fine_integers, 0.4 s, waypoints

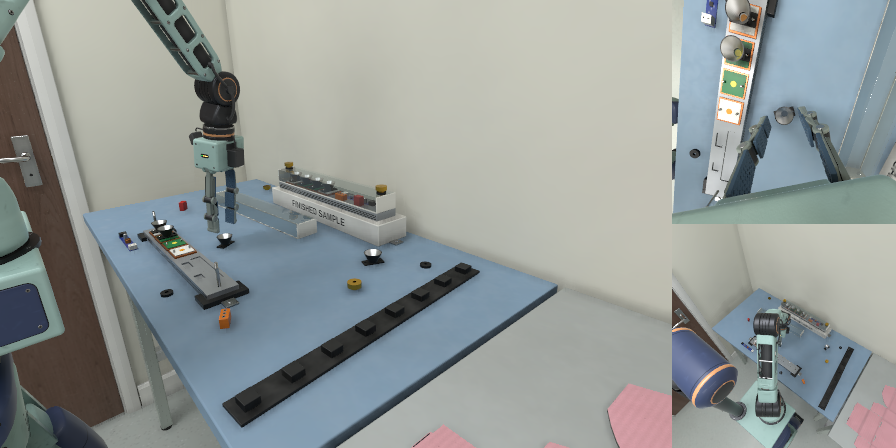R 439 257 65, -6 12 -99, 88 47 0, 50. Base. Camera 97 -579 355, 59 73 -34, 77 -64 -4
43886,25697,6478,-15605,-25979,-1050,5014,0,0,0

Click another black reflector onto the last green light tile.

43803,25859,5865,-16051,-26951,-135,4939,0,2,0
